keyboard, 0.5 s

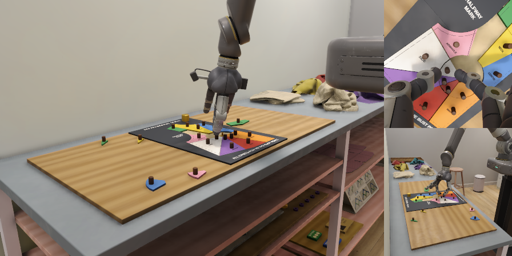R 68 254 957, -18 98 5, 2 -5 100, 22, tips 0 -24 176, 30 122 159, 0 22 178, -30 120 161. Base. Camera 315, -1 26 96, 100 3 0

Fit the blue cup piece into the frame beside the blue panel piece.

> a42 r34 s79 q19 l3 index 0 -1 1 ring 0 -1 1
